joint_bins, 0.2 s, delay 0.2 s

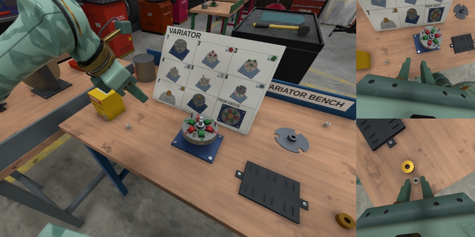R joints 53 104 -85 112 -75 44 -77, 306 -463 40, 28 37 -88, 80 -60 0, 26. L joints 74 57 -47 129 119 -110 -118, 423 195 268, 39 -32 -86, -64 -77 -1, 27. Torso joints 415. Base. Camera 121 18 519, 68 16 -72, 23 -97 0

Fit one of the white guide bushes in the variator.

128 127 128 127 128 127 128 61 128 128 128 128 128 128 128 62 128 128 128 128
